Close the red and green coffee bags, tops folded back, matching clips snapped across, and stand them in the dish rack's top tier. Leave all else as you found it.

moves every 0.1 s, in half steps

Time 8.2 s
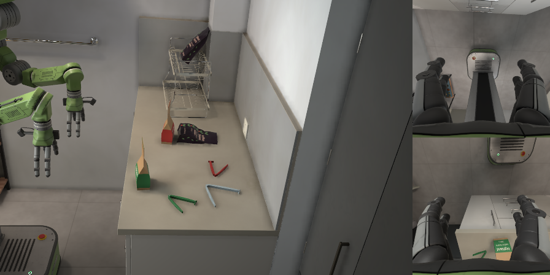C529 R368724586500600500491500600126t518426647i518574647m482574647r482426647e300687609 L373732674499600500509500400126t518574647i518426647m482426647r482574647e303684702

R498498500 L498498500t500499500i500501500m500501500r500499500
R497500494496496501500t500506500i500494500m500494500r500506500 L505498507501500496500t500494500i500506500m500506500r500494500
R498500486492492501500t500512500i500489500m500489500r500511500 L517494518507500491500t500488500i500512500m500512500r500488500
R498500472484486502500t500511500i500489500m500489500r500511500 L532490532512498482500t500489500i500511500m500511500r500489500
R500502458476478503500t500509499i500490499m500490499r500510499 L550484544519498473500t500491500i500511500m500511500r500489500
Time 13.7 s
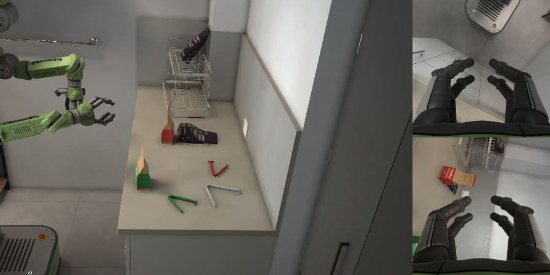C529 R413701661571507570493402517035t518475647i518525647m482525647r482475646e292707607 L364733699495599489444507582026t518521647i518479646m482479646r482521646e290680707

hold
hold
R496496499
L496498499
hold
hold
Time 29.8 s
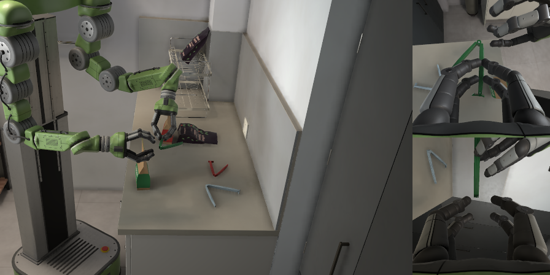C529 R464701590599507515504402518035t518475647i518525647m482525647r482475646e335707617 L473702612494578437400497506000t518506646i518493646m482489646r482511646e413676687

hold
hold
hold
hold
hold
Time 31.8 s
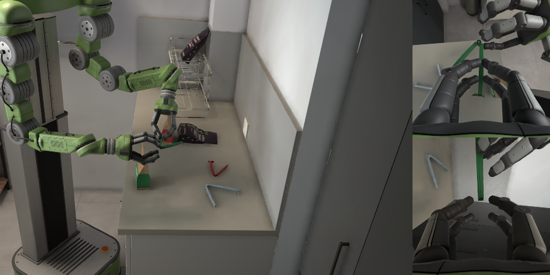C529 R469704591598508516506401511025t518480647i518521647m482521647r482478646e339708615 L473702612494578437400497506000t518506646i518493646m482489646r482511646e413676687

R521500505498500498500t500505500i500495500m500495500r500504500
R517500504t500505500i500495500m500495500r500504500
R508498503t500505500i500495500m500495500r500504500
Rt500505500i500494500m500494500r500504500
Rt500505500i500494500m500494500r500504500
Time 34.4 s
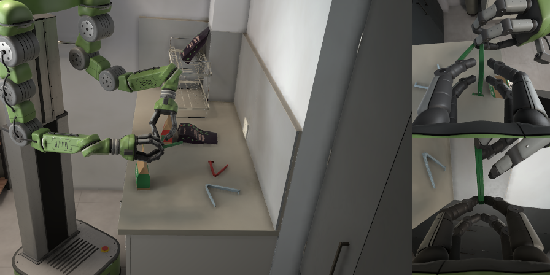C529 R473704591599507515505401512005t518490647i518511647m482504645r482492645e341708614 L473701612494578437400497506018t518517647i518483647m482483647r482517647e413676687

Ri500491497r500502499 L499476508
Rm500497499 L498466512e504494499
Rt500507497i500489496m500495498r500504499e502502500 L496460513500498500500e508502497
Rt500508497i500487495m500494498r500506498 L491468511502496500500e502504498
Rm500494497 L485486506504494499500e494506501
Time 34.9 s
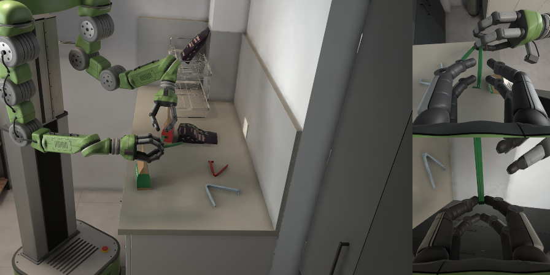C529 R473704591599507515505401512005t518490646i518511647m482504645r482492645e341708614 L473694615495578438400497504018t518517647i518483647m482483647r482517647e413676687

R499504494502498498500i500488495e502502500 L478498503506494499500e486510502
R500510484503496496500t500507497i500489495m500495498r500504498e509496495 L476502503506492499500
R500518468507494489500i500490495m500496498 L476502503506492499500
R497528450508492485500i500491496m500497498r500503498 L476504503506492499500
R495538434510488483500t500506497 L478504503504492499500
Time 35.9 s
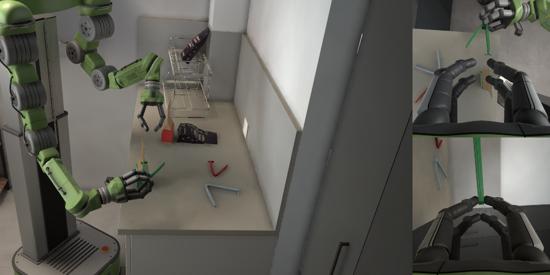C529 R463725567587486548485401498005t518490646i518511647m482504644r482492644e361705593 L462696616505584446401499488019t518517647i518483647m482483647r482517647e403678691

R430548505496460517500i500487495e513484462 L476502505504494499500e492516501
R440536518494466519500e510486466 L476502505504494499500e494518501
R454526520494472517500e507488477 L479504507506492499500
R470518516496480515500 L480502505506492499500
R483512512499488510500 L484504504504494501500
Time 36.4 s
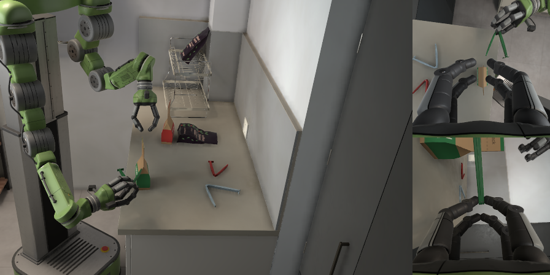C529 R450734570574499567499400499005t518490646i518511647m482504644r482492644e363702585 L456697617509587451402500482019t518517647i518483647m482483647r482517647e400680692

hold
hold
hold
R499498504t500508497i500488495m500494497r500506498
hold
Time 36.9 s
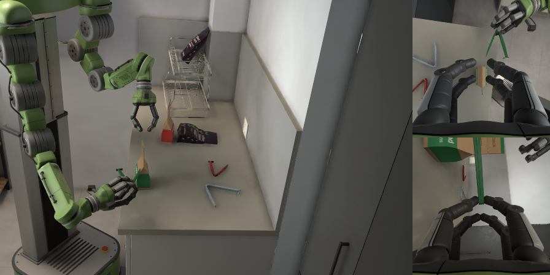C529 R449734570573499568500400499005t518490646i518511647m482504644r482492644e363701584 L456697617509587451402500481019t518517647i518483647m482483647r482517647e400680692

hold
hold
Rt500507497i500489496m500495498r500505498 Lt500494500i500505500m500505500r500495500
Rm500496498r500504498
Ri500490496 Lt500494500i500505500m500505500r500495500
Lt500494500i500505500m500506500r500495500
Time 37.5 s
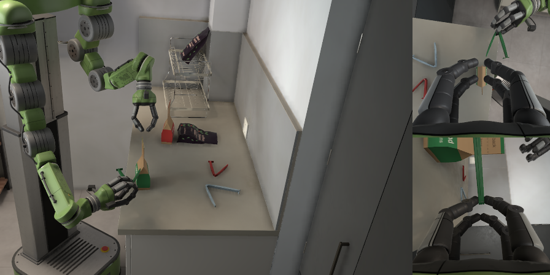C529 R449734570573499568500400499005t518490646i518511647m482504644r482492644e363702584 L456697617509587451402500481008t518511647i518487647m482487647r482513647e400680692

Lt500494500i500505500m500505500r500495500
Lt500494500i500505500m500506500r500495500
L499504504i500505500m500505500r500495500
L495514509t500496498i500505498m500505498r500495498
L493524511500498498500t500487493i500518491m500518491r500482491
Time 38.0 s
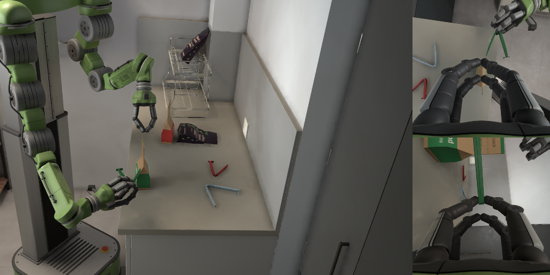C529 R449734570573499568500400499005t518490646i518511647m482504644r482492644e363702585 L456698617509587451402500481000t518505647i518492647m482493647r482507647e399681693

L493528511t500493496i500510495m500510495r500490495
L493528509t500496499i500506498m500505498r500495498
L493530511t500497499i500505498r500496498
L493528511498498500500
L493524509m500505498
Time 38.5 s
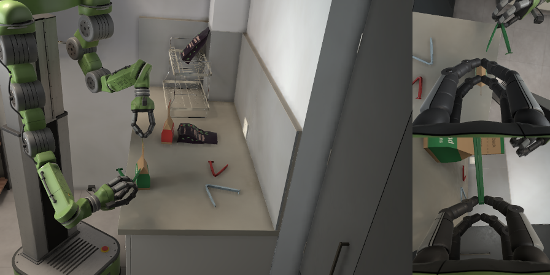C529 R449734570573499568500400499005t518490646i518511647m482504644r482492644e363702584 L454706619510586451402500480000t518505647i518493647m482494647r482507646e395684697

L495522507
L497520504t500497498i500505498m500504498
L501518504r500496498
L506514503
L515512506
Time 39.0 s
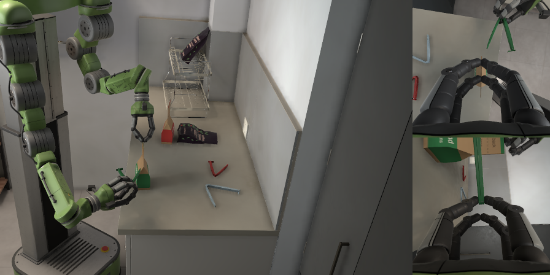C529 R449734570573499568500400499005t518490646i518511647m482504644r482492644e363702584 L454712620510586451402500480000t518505646i518493647m482494646r482507646e393686698

L523510507
L527514508m500502499r500498499
L527520508i500504498
L525524509m500501499r500499500
L521528507r500500499
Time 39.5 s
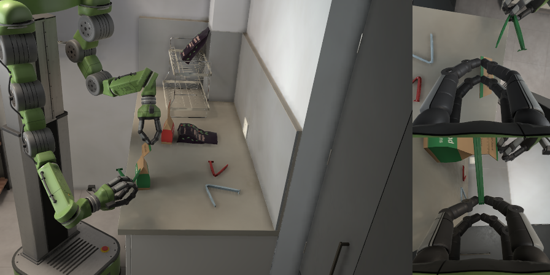C529 R449734570573499568500400499005t518490646i518511647m482504644r482492644e363702584 L461715622510586450402500480000t518505646i518493647m482493646r482505645e396687696

L515530506m500502498
L511530505
L504530503t500498498
L500530502
L496532501r500499500
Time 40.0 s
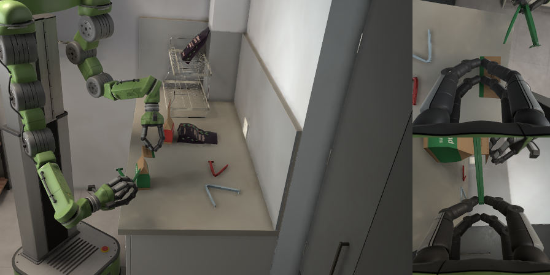C529 R449734570573499568500400499005t518490646i518511647m482504644r482492644e363702585 L464723622510586451402500480000t518505646i518493646m482493645r482506644e396690696

L492532501
L492512501
L494478503
L494452503
L487442506m500503499
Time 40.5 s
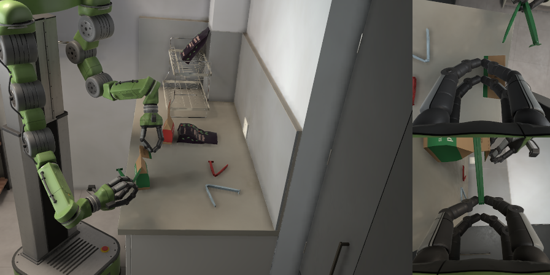C529 R449734570573499568500400499005t518490646i518511647m482504644r482492644e363702584 L463723622511586451402500479000t518506646i518493646m482493645r482507645e395689697

L481448507
L481460509
L487474506m500503499
L494488503
Lr500498499
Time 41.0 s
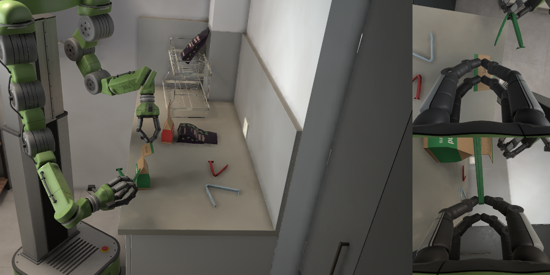C529 R449734570573499568500400499005t518490646i518511647m482504644r482492644e363702584 L459713623511586451402500480000t518506646i518493646m482493645r482507645e394686697

hold
Lr500498500
R505498507500502500500 L493500505t500499499i500502499m500502499r500499500
R514500516500506502500 L483504508502500500500t500506500i500495500m500495500r500506501
R523502525501510504500 L475508511t500514500i500487500m500487501r500513501e487506510
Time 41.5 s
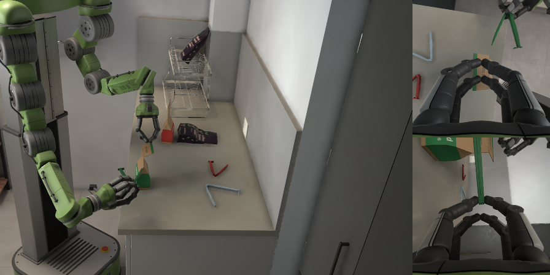C529 R451734571574500567501400499005t518490646i518511647m482504644r482492644e363702586 L458714624511587451402500480000t518507646i518492646m482493645r482508645e393686698

R528502531503512504500 L475512511t500515501i500486501m500485501r500514501e483508512
R530502528503512504500 L479518511t500510501m500489501e485508512
R527502525502512502500 L487524510t500503500m500495500
R518502518502510502500 L493528509i500499500m500499500r500501500
L497528506
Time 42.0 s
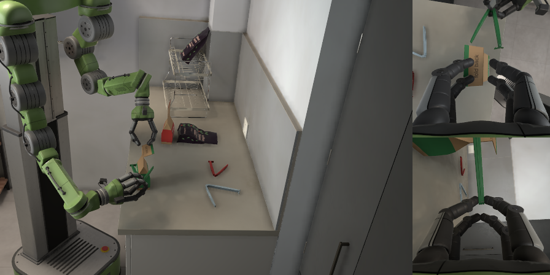C529 R458735578581501559503400497005t518490646i518511647m482504644r482492644e360705594 L454720626511587451402501480026t518521646i518479647m482479646r482521646e389689702

L497526504m500501500
R498498500 L498526502r500499500
L498526502t500499501i500501500m500502501
L498526502
L496524503
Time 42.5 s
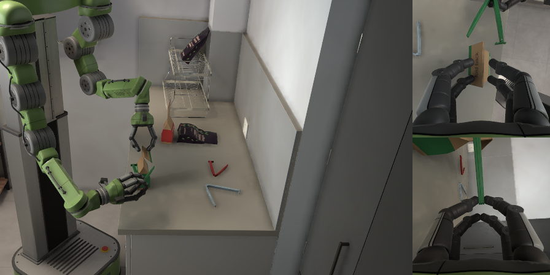C529 R459735578581501559504400497005t518490646i518511647m482504644r482492644e360706594 L454727626511587451402500480025t518520647i518480647m482480647r482521646e387690703

L496524503
L498518500
L498508500
Lm500501499
hold
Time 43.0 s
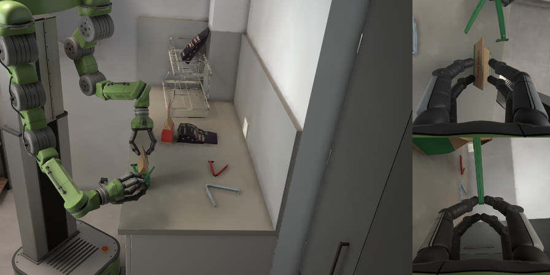C529 R459735578581501559504400497005t518490646i518511647m482504644r482492644e360706594 L454730626511587451402501480024t518520647i518480647m482480647r482521646e387691703

hold
Lt500491500i500509500m500488501r500512501
Lm500484503r500516503
Lm500484502r500516502
Lm500484501r500516501
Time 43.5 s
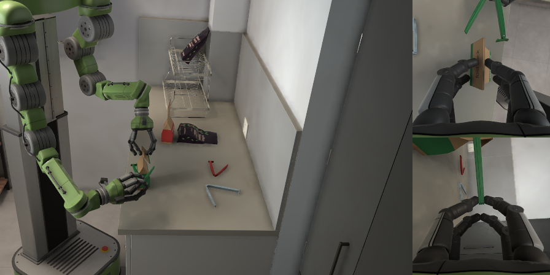C529 R459735578581501559504400497005t518490646i518511647m482504644r482492644e360706594 L454730626511587451402501480010t518512647i518487647m482467649r482534649e387691703

Lt500498499i500505499m500484500r500516500
Li500506498m500484499r500516499
Ri499489495 Lt500497498i500508497m500485499r500516498
Lm500489500r500513499
Lt500496498i500507497m500492500r500509499
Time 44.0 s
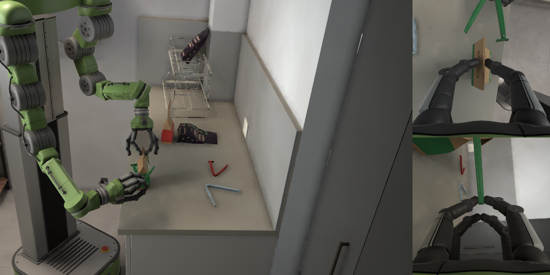C529 R459735578581501559504400497005t518490646i518511647m482504644r482492644e360706594 L453731626511587451402500479007t518512646i518489647m482444648r482558648e387691703

Lm500493500r500507500
hold
hold
R498500516500498498500
R498500531500494498500
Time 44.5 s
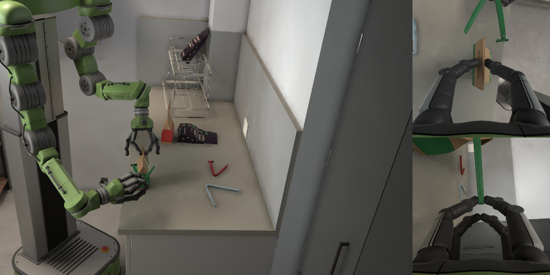C529 R459735579581500559503400497005t518490646i518511647m482504644r482492644e360706595 L453731626511587451402500480006t518511646i518490646m482438649r482565648e387691703

R499500538502492498500
R500498542501492496500
R498500547501492496500
R498500547501492496500
R498498545501494496500
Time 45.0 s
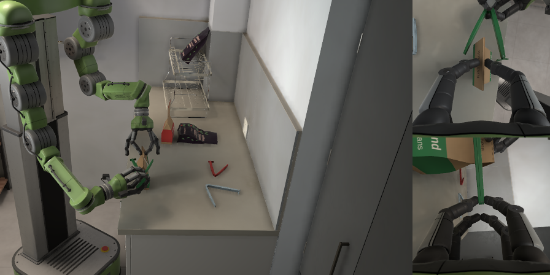C529 R458735590576497565500400495005t518490646i518511647m482504644r482492644e359707598 L454731626511587451402500480006t518511646i518490646m482438649r482565648e387691703

R498498543502494498500i499489496m500495498r500505498
R498498543500492500500i499489496
R498500543500492500500i499489496
R497500535500494500500i499489495
R498500529500494500500i499489495r500504498
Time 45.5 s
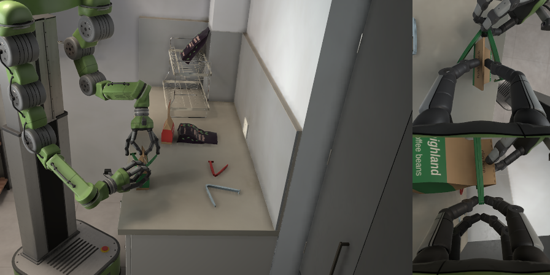C529 R458735601572497569500400495005t518490646i518511647m482504644r482492644e357707602 L454731626511587451402500480006t518511646i518490646m482438649r482565648e387691703

R497498525i499489495
R499498520500496498500i499490496
R498500512i499489496
Ri499489496
Rt500508497i499489496
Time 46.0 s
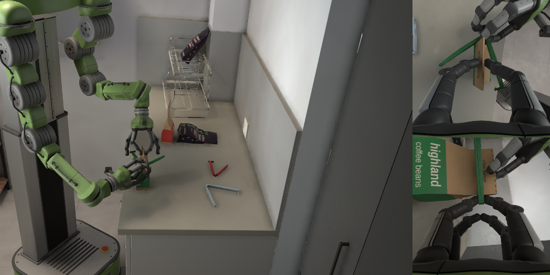C529 R458735605570496571499400495005t518490646i518511647m482504644r482491644e357708603 L454731626511587451402500480006t518511646i518490646m482438649r482565648e387691703

Ri499489495r500505498
Ri499489495
Rt500507497i499489496 Lt500495501i500504501m500491498r500506499
Ri499490496m500496498r500504499 Lt500492501i500506501
Ri499490496 Lt500489500
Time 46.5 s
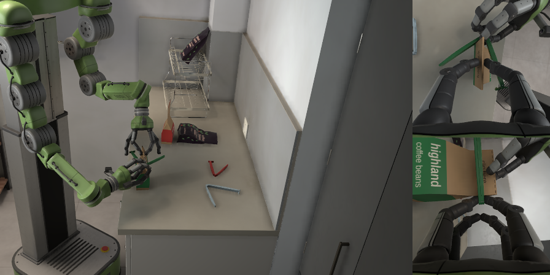C529 R458735605570496571499400495005t518490647i518511647m482504644r482491644e357708603 L454730626511587451402501480004t518509648i518489648m482431647r482569647e387691703

Ri499490496 Lt500489499i500510498
Rt500506497i498490496 Lt500491497i500512495
Ri498490496m500497498r500503498 Lt500495495i500510495
Ri498491497m500497499r500503499
Rt501507497i498489495m500496498r500504498
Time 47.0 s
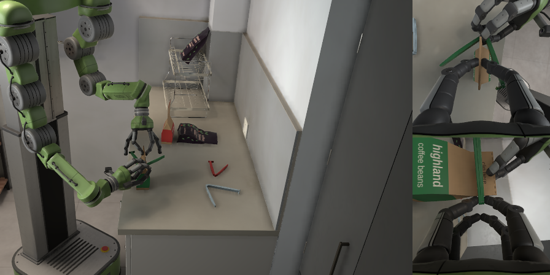C529 R458735605570496571499400495005t518490646i518511647m482504644r482491644e357708603 L454731626511587451402500479000t519505646i518491648m482429647r482570647e387691703

Rt501509496i498487494m500493497r500507497
Ri498487494
Rt500509496i498487494
Ri498487494
Ri499487494r500507497
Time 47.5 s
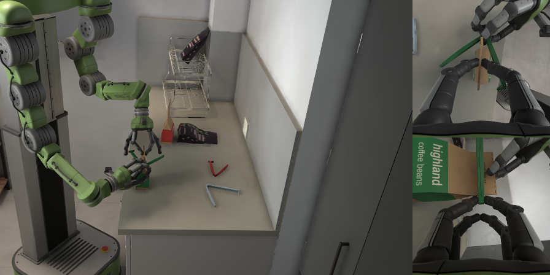C529 R458735605570496571499400495005t519490646i518511646m482504644r482492644e357708603 L453731627511587451402500480000t519506646i518491648m482429647r482570647e387691703

Ri499487495m500493497
Ri499487495
Ri499487495 L498498500
Ri499487494
hold
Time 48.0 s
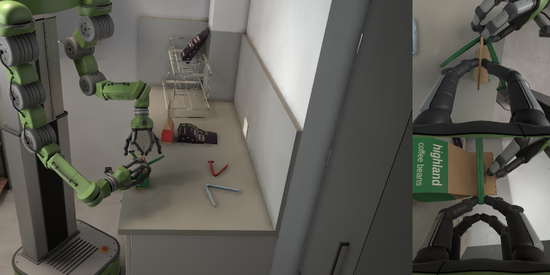C529 R458735605570496571499400495005t519490646i518511647m482504644r482492644e357708603 L453731626511587451402500480000t519506646i518491648m482429647r482570647e387691703

hold
Ri499487495 Lt499504501i500502497m500491497r500509497
Lt499507502i500501498r500516493
Lt499507502i500501498m500491497r500515493
Lt500504500i500502497m500493497r500512493
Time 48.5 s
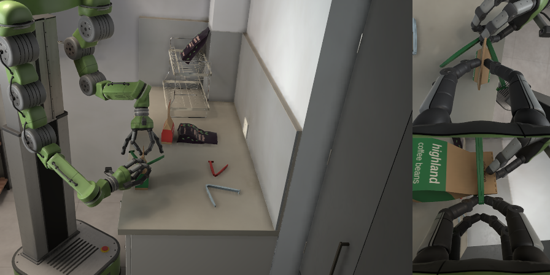C529 R458735605570496571499400495005t519490646i518511647m482504644r482492644e357708603 L453730626511587451402500480004t518511648i518492646m482422644r482581643e387691703

Lt501499499i500501500r500508496
Lt501493497i500500501r500506497
Lt501492498i500499502r500504498
Lt501490497r500503498
Lt501490498i500501501
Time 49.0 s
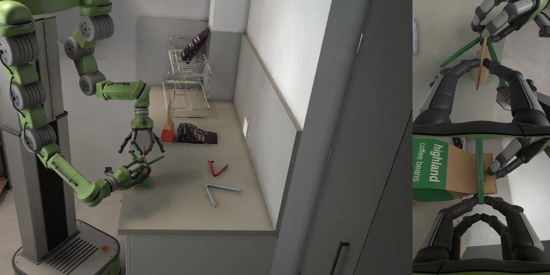C529 R458735605570496571499400495005t519490646i518511647m482504644r482492644e357708603 L453730626511587451402500480002t519508646i518491647m482416642r482593636e387691703

Lt500491498i500502501
Lt499494499i500505500
Lt499498499i500509498
Lt498502498i500512495
R502498502500494500500
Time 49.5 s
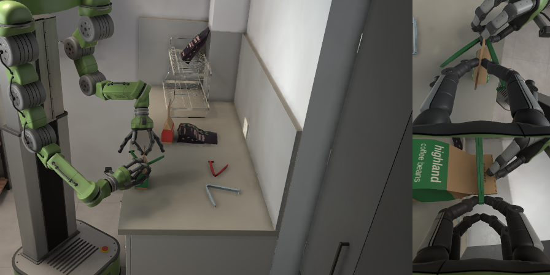C529 R458735605570496571499400495005t519490646i518511647m482504644r482492644e357708603 L453730626511587451402501480000t518507647i518491648m482416642r482594636e387691703

R504498501500484500500
R506498501500476500500 L498498500
R508498501500472500500
R508498503500470500500
R506496503500468500500 L496498501
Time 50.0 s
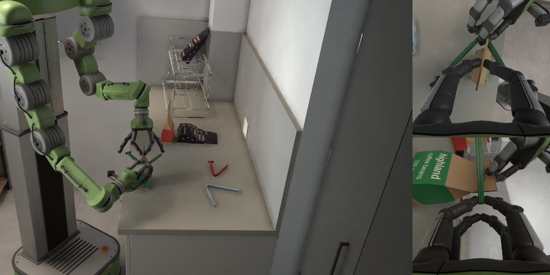C529 R459735606554496584500400494005t519490646i518511647m482504644r482492644e370703593 L453730626511587451402500480000t517509646i518494647m482416642r482594636e387691703

R506498503498468500500e589438442
R506498503498470500500
R503498504498478500500 L496498503
R498498502498488502500
R496498503
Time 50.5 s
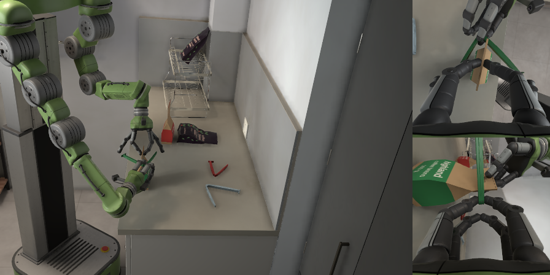C529 R460735606534496594502400495005t519490646i518511647m482504644r482492644e391686580 L453730626511587451402500479000t517509646i518494647m482416642r482594636e386691704

hold
L496498501
R496496503500500500500
hold
hold
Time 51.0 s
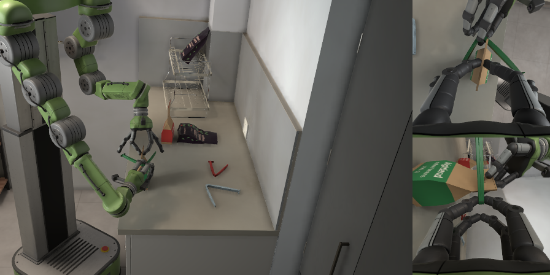C529 R460735606534496594502400495005t519490646i518511647m482504644r482492644e391686580 L453730626511587451402500480000t517509646i518494647m482416642r482594636e386691704

Lt502498501i500497500m500506503
Lt503496501i500496500m500508503
Lt504495500i500495499m500513505
Lt503495499i500499498m500512504
Li500503498m500511503
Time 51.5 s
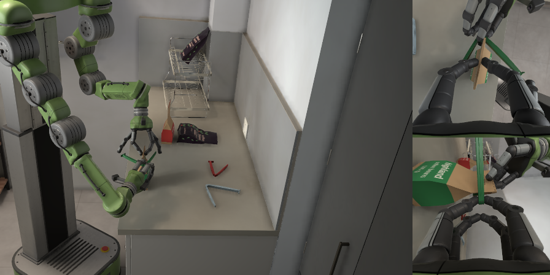C529 R460735606534496594502400495005t519490646i518511647m482504644r482492644e391686580 L453730626511587451402500480003t521506647i518487647m482428647r482594636e386691704

Lt499499498i500508498m500509502
Lt496502498i500509499m500507501
Lt494504498i500507501m500507501
hold
hold
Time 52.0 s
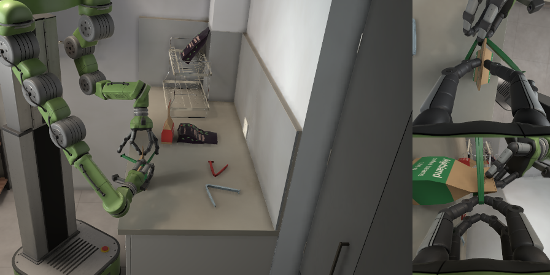C529 R460735606534496594502400495005t519490646i518511647m482504644r482492644e391686580 L453730626511587451402500480003t516511646i518493648m482440649r482594636e386691704

Lt503496501i500499499m500505500
Lt507492501i500495499
Lt508490501i500493499m500504499
Lt509490499i500495499m500504499
Lt504494498i500501498m500505499
